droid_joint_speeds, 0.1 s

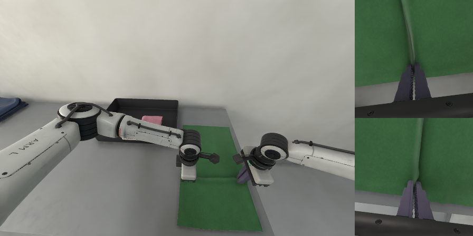R joints 70 58 -95 116 71 -75 -31, 375 -249 16, 0 1 -100, 100 3 0, 5. L joints 78 11 -104 99 76 -76 3, 364 -13 16, 0 -1 -100, -100 -3 0, 5. Torso joints 394. Base. Head 6 43. Camera 152 8 569, 73 7 -68, 10 -100 0

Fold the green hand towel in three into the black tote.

[0.00, 0.00, 0.00, -0.01, 0.01, 0.00, -0.02, 1.00, 0.01, 0.00, -0.01, 0.01, -0.04, 0.00, 0.02, 0.95, 0.000, 0.000, 0.000, 0.00, 0.00, 0.00]
